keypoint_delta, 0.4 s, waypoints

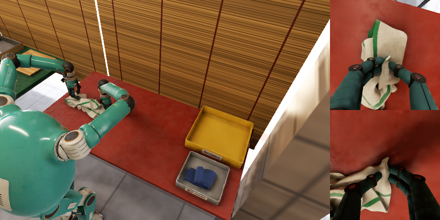R -354 1117 1074, -5 100 5, 72 7 -69, 13, tips 0 -15 145, 12 16 146, -12 14 147. L -580 1073 1168, -1 100 -1, 28 1 96, 11, tips 0 16 145, 12 -11 147, -12 -14 147. Base. Camera 1135, 3 72 70, 100 -4 0

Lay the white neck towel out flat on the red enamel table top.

R498504502510501490491499508t500506500i500494500m500493500 L501500503496500490503500511t500493500i500509500m500507499 B500500500
